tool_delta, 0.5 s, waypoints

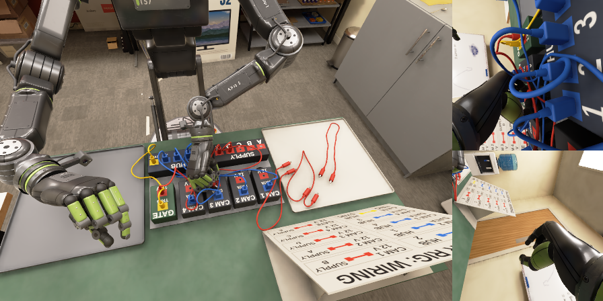R -166 379 83, 50 48 -72, 80 -57 18, 13, tips 15 27 124, 15 67 125, 6 43 74, -10 41 66, -22 39 59. L -9 572 265, 57 74 -36, 57 -4 82, 2, tips 18 -34 106, 19 -57 108, 6 -44 64, -10 -41 57, -22 -41 52. Base. Camera 625, 4 82 56, 100 -5 0

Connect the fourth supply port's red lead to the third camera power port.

R500500500500500500499t500500500i500500500m500500500r500500500l500500500 L482500481500500500498t500496499i500505498m500500500r500498499l500500500 B500500500
